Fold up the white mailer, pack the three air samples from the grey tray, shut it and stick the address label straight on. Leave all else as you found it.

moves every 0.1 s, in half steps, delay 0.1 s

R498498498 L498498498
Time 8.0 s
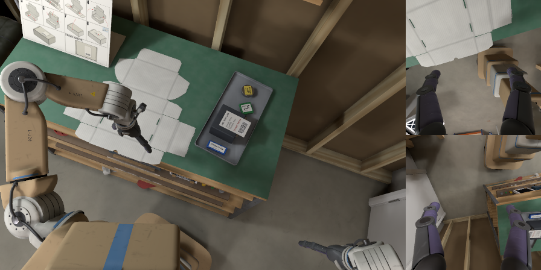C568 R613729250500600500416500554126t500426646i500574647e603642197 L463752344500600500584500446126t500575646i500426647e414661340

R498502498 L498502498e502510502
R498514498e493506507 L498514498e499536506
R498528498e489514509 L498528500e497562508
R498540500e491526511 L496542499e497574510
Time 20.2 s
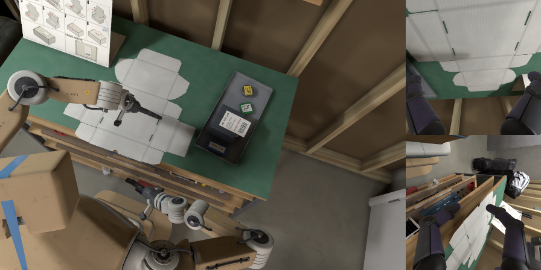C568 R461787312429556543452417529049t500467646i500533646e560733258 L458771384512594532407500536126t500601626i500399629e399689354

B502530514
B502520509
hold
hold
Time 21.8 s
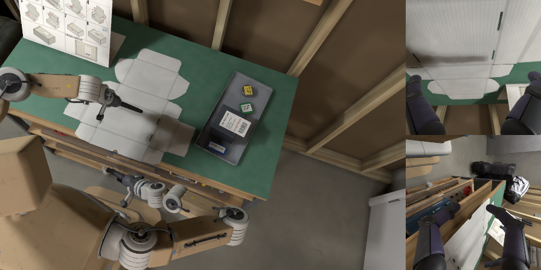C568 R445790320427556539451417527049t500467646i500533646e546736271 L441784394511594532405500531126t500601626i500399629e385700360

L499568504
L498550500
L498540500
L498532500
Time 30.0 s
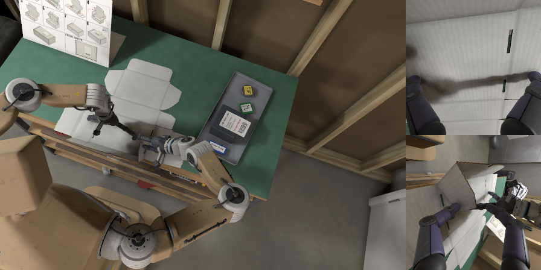C568 R470785353422557526446418518049t500467646i500533646e544724286 L433806375501600500405501532126t500602626i500397628e386713360

R574510552497500492500
R563514573497502490500
R560516582497502490500
R556516580495502489500 Li500507505
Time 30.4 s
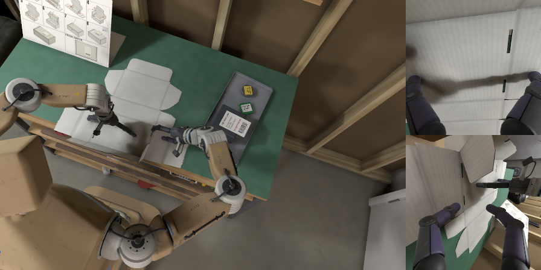C568 R486788366425561526442421520049t500467646i500533646e542722292 L433806375501600500405501532126t500602626i500397628e386713360

R553514575497502490500
R544512564499502490500 Lt500498502
R525504538
R506498513 Lt500498502
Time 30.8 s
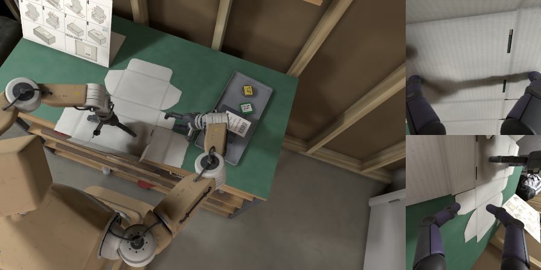C568 R497792380429566525438425522049t500467646i500533646e528721309 L433806375501600500405501532126t500602626i500398629e386713360

hold
Li500506504
hold
Li500505504
R495496495
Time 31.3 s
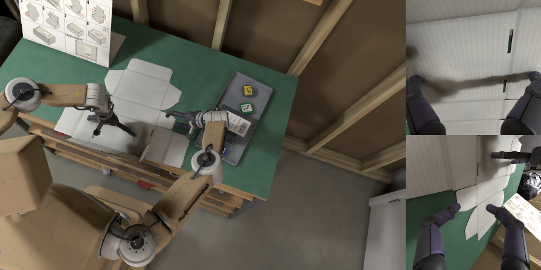C568 R498792381430567525437425522049t500467646i500533646e526721311 L434806375501600500405501532126t500602626i500398629e386713360

R493496495
hold
Lt500497502
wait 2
R494514501
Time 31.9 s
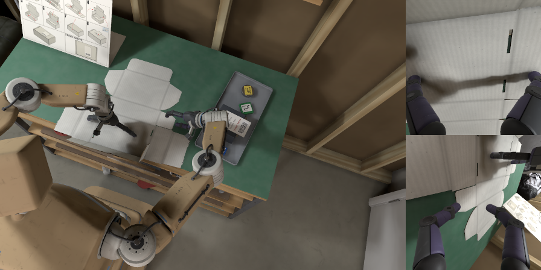C568 R497792381430567525437425522049t500467646i500533646e526721310 L433806375501600500405501532126t500601626i500397628e386713360

R489530507500498500500
R481522508
R475504505
R484496500503500510500 L495510493
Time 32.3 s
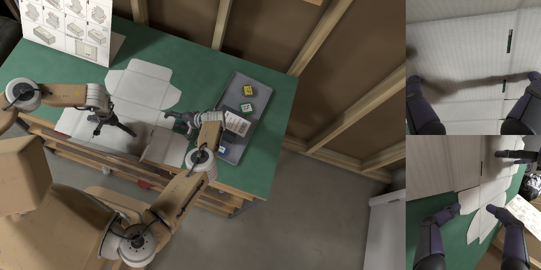C568 R496796382429567524437425522049t500467646i500533646e521724313 L433806375501600500405501532126t500601626i500397628e386713360

R492492497507500521500 Lt500498502
R497492496511500528500
R497488496511500528500
R493478495509498525500
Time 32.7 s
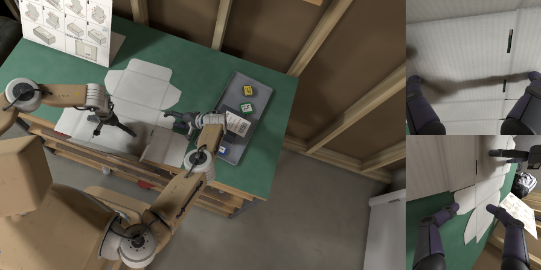C568 R496795383423557527446418519052t500464646i500533646e520728313 L433806375501600500405501532126t500602626i500397628e386713360

R484468496507500521500t500504500
R469462502t500506500
R455456506t500508500
R442458509500498502500t500509500e519474494
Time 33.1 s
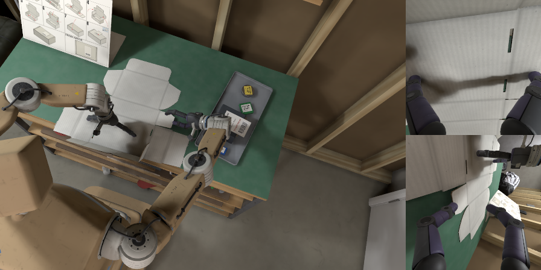C568 R495790384416546530456411516055t500461646i500533646e520730312 L433806375501600500405501531126t500602626i500398629e385713360

R434466510498498500500t500509500
R428480509497498494500
R432490511495498489500t500493502 Li500503503
R438498510496500487500t500486504 Lt500496503i500502502
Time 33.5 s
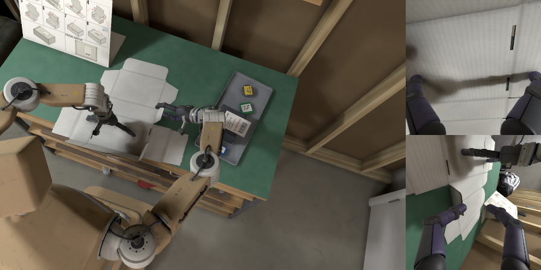C568 R484782386418550529453413516035t500481643i500533646e524724311 L433806375502600500405502531126t500602626i500400630e385713360

R442506511496500487500t500482505
R444516511494500487500t500479505
R448524509495500489500t500476505 Li500502502
R452526510499500494500t500484501
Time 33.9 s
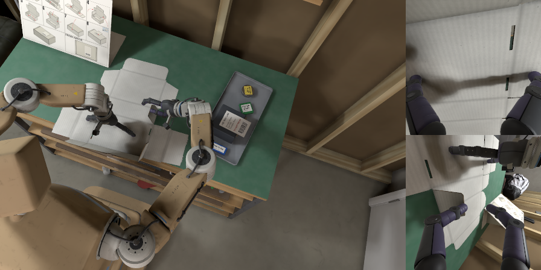C568 R472783389423558526445419519044t500472646i500533646e520722315 L432806375501600500405501531126t500602626i500399629e385714360

R459528509499500496500t500493500
R469532506t500498500 Li500502502
R477532503500502498500t500501500
R488520500t500503500
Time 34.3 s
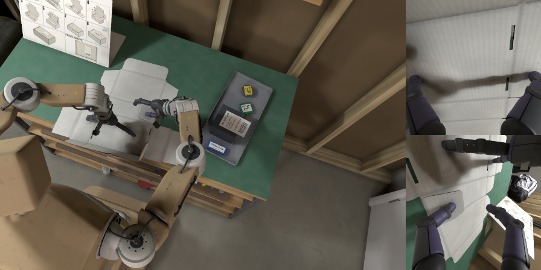C568 R464790391425561525442421520059t500457647i500533646e513725318 L432806375501600500405501531126t500602626i500398629e385713360

Rt500503500
Rt500502500 Li500502502
hold
R498496498500500498500t500505500i500496501
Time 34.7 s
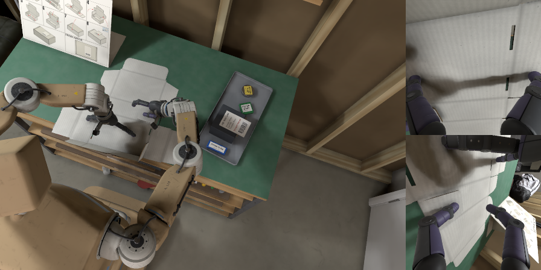C568 R463792392426562526441421520053t500463647i500533646e511726319 L432806375501600500405501531126t500602626i500398629e385714360

R504482499498498482500t500505500 L501512492
R512468498497496461500t500506499i500495500
R521466497496498451500t500506500i500494500
R523476495496500451500t500505500i500494500
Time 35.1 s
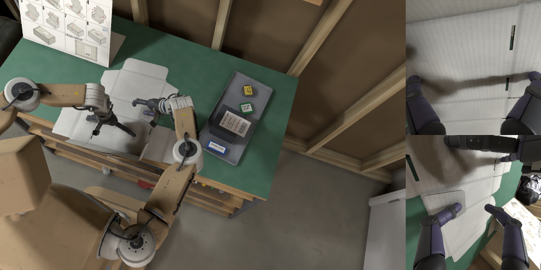C568 R464790392435572524431431520043t500470646i500529647e511720320 L432806375501600500405501531126t500602626i500397628e386714360

R525488497496502451500t500505500i500495500
R529498498495504449500t500505500i500494500
R529504496495506449500t500505500i500494500
R527504495495504447500t500505500i500494500
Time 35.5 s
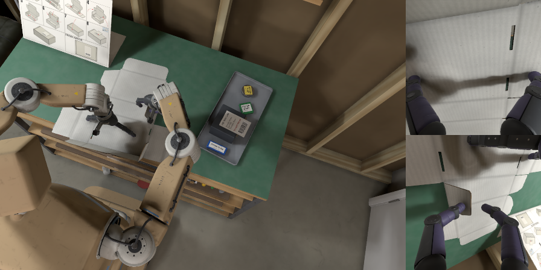C568 R470788392465591522411460523030t500477646i500523647e506709323 L432806375501600500405501531126t500602626i500397628e386714360

R519504494497500447500t500505500i500494500 Li500503503
R511502495498494453500t500505500i500494500
R504500497500496470500t500505500i500494500
Rt500505500i500494500 Li500504503
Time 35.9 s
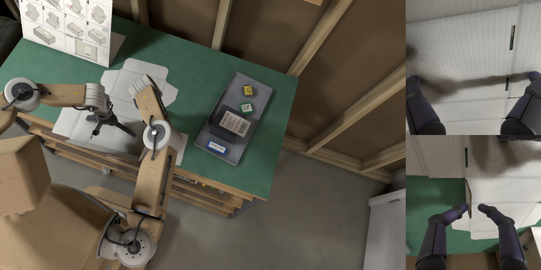C568 R476789391500598520403495523016t500483646i500515647e491705327 L432806375501600500405501531126t500602626i500397628e386714360

Rt500505500i500494500
Rt500505500i500494500
Rt500505500i500494500
Rt500506500 Lt500496503
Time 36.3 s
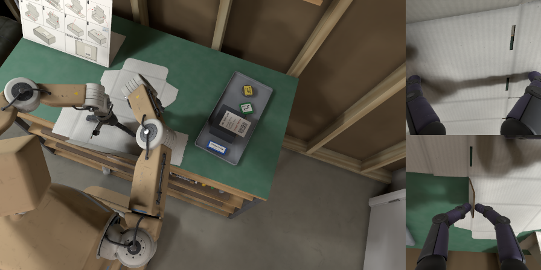C568 R476789391505598520403500523005t500488646i500509647e488705327 L432806375501600500405501531126t500602626i500398628e386714360

Rt500505498i500492496
Rt500514492i500477487
Rt500522486i500466476
R501496494t500525485i500464474
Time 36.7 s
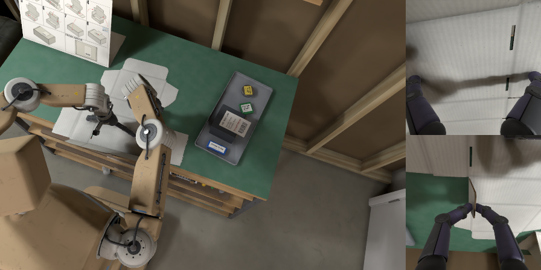C568 R476789391505598520403500523000t500491646i500506647e488705327 L432806375501600500405501531126t500602626i500398628e386714360

R503490476i500464474
R505484458
R503484448e552472487
R497488443e542478487
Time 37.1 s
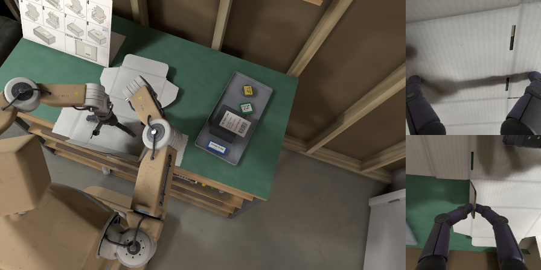C568 R476788389505598521403500523000t500493645i500505646e494702326 L433806375501600500405501531126t500602626i500398628e386713360

R491494442 L498512498
R489504442
R487514444 Li500504503
R488522450
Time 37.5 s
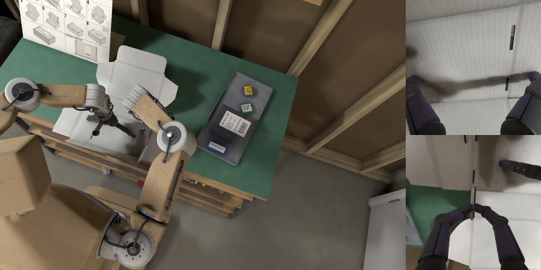C568 R475786377505597522403500523000t500493645i500505646e503699323 L433806374501600500406501533126t500601626i500397628e386713360

R492528457
R494528465
R501510496
R508488529
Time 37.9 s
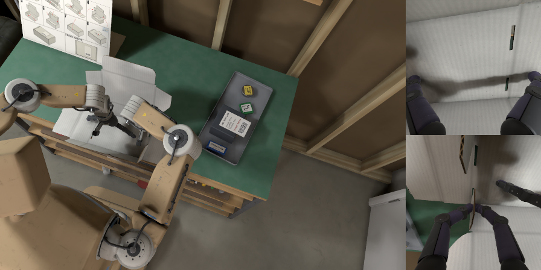C568 R473790369505597522403500523000t500493645i500506646e507700322 L433806374501600500406501533126t500601626i500397628e386714360

R514478550
R514482550
R508490533
hold
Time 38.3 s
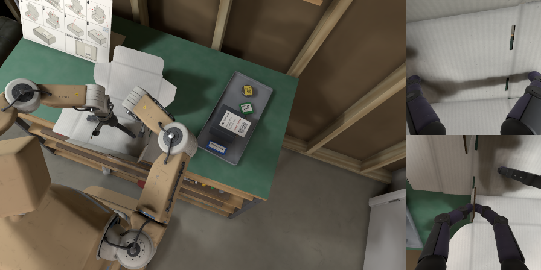C568 R475787376505598520403500523000t500493645i500505646e502699324 L433806374501600500406501533126t500601626i500397628e386714360

hold
hold
Rt500512494i500480489
Rt500501500i500499500
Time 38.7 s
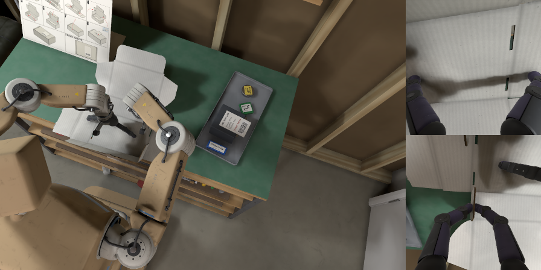C568 R476786379505598520403500523000t500493645i500505646e501699324 L433806374501600500406501533126t500601626i500397628e386713360

Rt500498500i500502500
Rt500496500i500504500
Rt500490499i500511499
Rt500477500i500524499 Lt500497503i500505504
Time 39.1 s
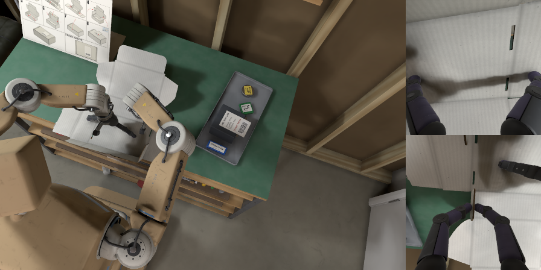C568 R476786379505598520403500523004t500489646i500509647e501699324 L433806374501600500406501533126t500601626i500397628e386713360

Rt500469500i500532500
Rt500465500i500537500
Rt500464500i500538500
Rt500465497i500536498
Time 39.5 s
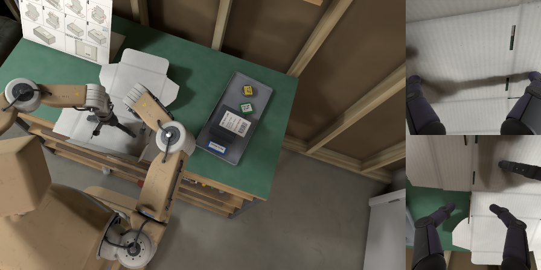C568 R476786379505598520403500523078t500451646i500546647e502699324 L433806374501600500406501533126t500602626i500397628e386714360

Rt500466490i500538489
Rt500467481i500538481
Rt500477484
Ri500515490
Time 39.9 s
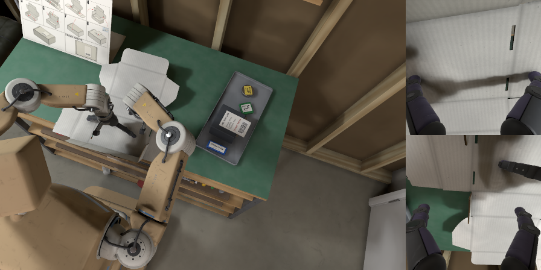C568 R476786379505598520403500523126t500406633i500593635e502699324 L433806374501600500406501533126t500602626i500397628e386714360

Rt500496496 Lt500496504
hold
R504480497497508508500
R513452492493522521500
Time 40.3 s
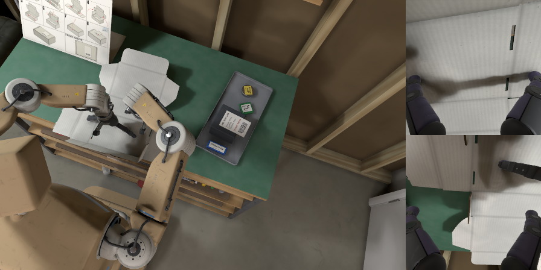C568 R476786379504598520403500523126t500399627i500602629e502699324 L433806374501600500406501533126t500602626i500398628e386713360

R521448479488538533500 Lt500495503
R527468465481552538500
R528492457475562539500e558514473
R528506453473566539500e561516468
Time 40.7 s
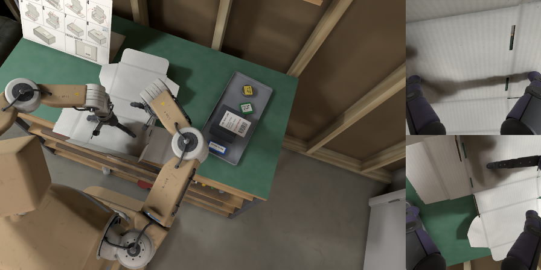C568 R479778375489598513414484548126t500399626i500602629e512698320 L433806374501600500406501533126t500601626i500397628e386713360

R526512453473566539500e570526461
R526514453473564539500
R526520459470560543500 Lt500496503
R522528471468554546500
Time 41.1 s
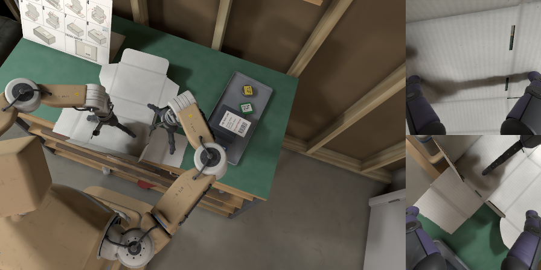C568 R485781364461592505459478589126t500399626i500602629e526703311 L433806374501600500406501533126t500601626i500397628e386714360

R516538482465548550500
R513546490465542554500 Lt500497503
R508556497471532549500
R498570504479520534500
